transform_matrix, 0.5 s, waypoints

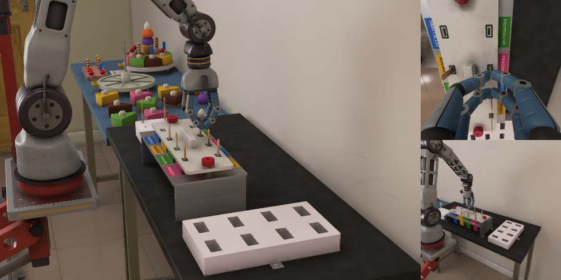R 678 1 163, 3 -2 -100, 100 0 2, 0, tips 18 -5 146, 18 6 147, -18 4 146, -18 -5 145. Camera 222 -1509 698, 28 89 -35, 95 -31 -1
matrix: -0.001 1.000 0.025 0.678 1.000 0.002 -0.019 0.001 -0.019 0.025 -1.000 0.163; gripper: 0.000; thumb: 0.018 -0.005 0.146; index: 0.018 0.006 0.147; middle: -0.018 0.004 0.146; ring: -0.018 -0.005 0.145

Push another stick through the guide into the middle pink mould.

matrix: -0.001 1.000 0.024 0.678 1.000 0.002 -0.024 0.000 -0.024 0.024 -0.999 0.155; thumb: 0.019 0.013 0.136; index: 0.018 -0.022 0.130; middle: -0.018 -0.021 0.131; ring: -0.018 0.019 0.131
